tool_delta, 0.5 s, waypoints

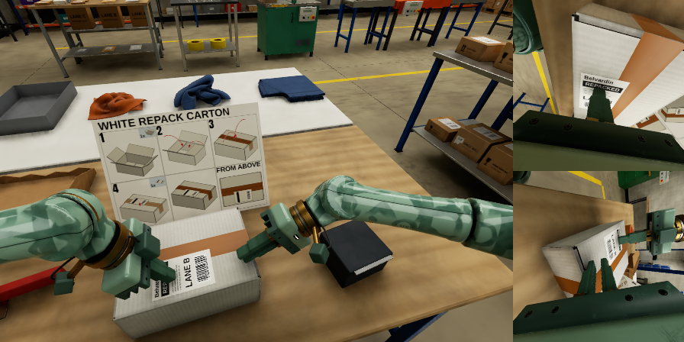R -21 451 268, -83 51 -24, -49 -86 -15, 11. L -165 454 226, 40 91 12, -28 0 96, 0. Base. Head -14 41. Camera 574, 0 66 76, 100 0 0

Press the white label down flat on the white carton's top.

R499498501500500500501 L478500511500500500500 B500500500
